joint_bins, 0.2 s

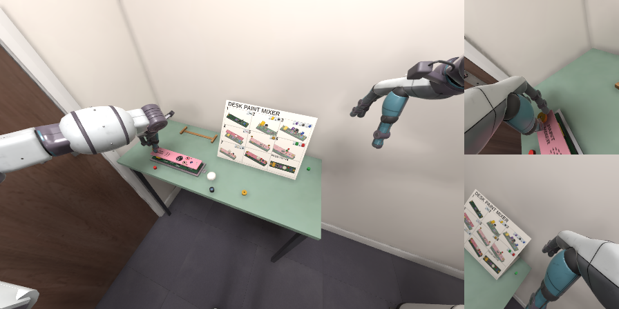R joints 78 67 -35 128 -116 92 -132, 616 -319 369, 0 0 -100, 100 0 0, 119, tips 21 -14 152, 30 130 154, 6 130 155. L joints 88 63 -81 98 44 -94 115, 697 506 68, -2 -1 -100, -21 -98 1, 0, tips 9 -45 153, 36 -71 155, 9 -56 87. Torso joints 483. Base. Head 9 48. Camera 192 12 645, 67 11 -74, 16 -99 0

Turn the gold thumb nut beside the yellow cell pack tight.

128 128 128 128 128 128 128 255 128 128 128 128 128 128 128 128 128 128 128 128 128 128 128 128 0 125 130 128 131 126 128 128 128 128 128 128 128 128 128 128
